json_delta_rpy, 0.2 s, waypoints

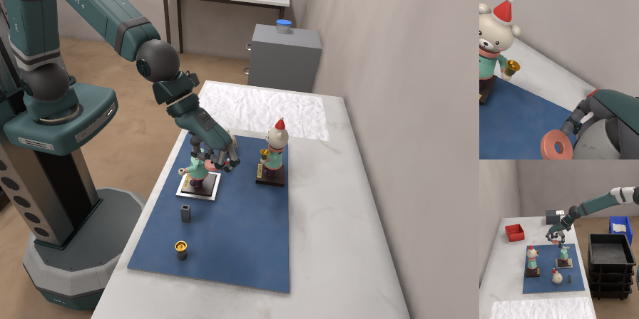R 604 -175 128, 1 -1 -100, 94 -33 1, 21, tips 17 22 106, 17 71 108, 6 45 63. Camera 733 -616 554, -12 74 -66, 97 23 7

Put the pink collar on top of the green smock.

{"arm": {"position": {"x": -30.1, "y": 27.0, "z": 7.7}, "rotation": {"roll": 0.5, "pitch": 0.5, "yaw": 1.5}, "grip": 0.06, "thumb": {"thumb_x": -0.1, "thumb_y": 3.2, "thumb_z": -1.1}, "index": {"index_x": 0.7, "index_y": -5.1, "index_z": -1.5}, "middle": {"middle_x": 0.0, "middle_y": 0.1, "middle_z": 0.0}}}
